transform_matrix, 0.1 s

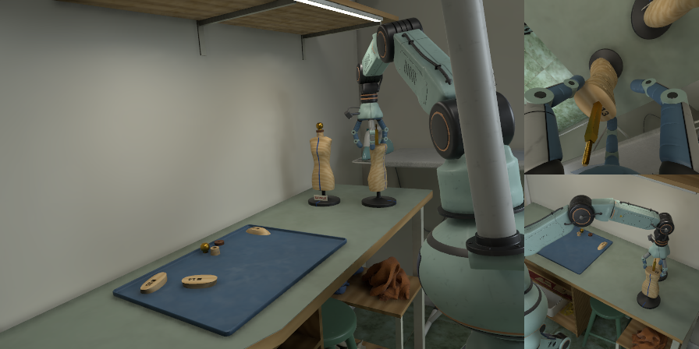R 373 -517 219, 0 1 -100, 45 -89 -1, 78, tips 0 -52 147, 34 20 146, -43 26 147. Base. Camera -167 889 419, 58 -79 -19, -81 -58 -9
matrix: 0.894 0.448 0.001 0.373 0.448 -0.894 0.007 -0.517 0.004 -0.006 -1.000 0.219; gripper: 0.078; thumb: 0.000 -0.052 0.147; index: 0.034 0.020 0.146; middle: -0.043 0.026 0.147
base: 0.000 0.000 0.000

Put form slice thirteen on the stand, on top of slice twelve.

matrix: 0.894 0.448 0.000 0.373 0.448 -0.894 0.007 -0.517 0.004 -0.006 -1.000 0.218; gripper: 0.075; thumb: 0.000 -0.051 0.147; middle: -0.042 0.025 0.147
